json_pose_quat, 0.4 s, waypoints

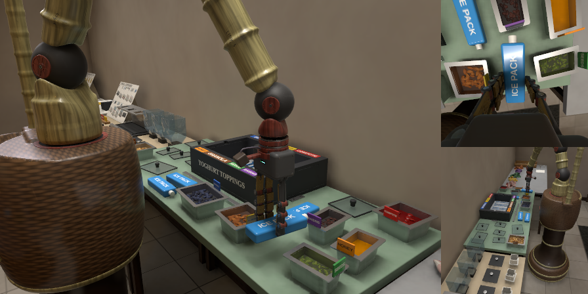R 361 -430 96, 0 0 -100, -14 -99 0, 49. Base. Camera -120 -944 491, 53 80 -29, 83 -56 -3
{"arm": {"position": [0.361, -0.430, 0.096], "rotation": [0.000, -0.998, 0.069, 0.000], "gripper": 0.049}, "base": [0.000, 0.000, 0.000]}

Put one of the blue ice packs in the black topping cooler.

{"arm": {"position": [0.415, -0.372, 0.155], "rotation": [0.002, -0.998, 0.069, 0.001], "gripper": 0.036}}
